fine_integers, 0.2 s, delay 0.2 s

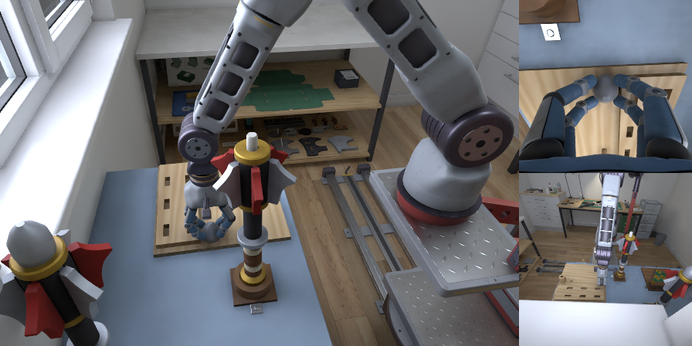R 803 -54 43, -1 0 -100, 100 -1 -1, 23, tips 19 -20 146, 18 20 147, -18 20 147, -18 -20 147. Base. Camera 791 545 686, -13 -77 -63, -99 16 1
80346,-5367,4343,-22285,-22037,57,2318,1855,-1957,14633,1842,1961,14655,-1842,1970,14652,-1842,-1958,14670,0,0,0

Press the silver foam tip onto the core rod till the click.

80347,-5366,5452,-22284,-22038,57,553,1855,-1648,14517,1842,1441,14524,-1842,1338,14525,-1842,-1339,14541,2,-7,0
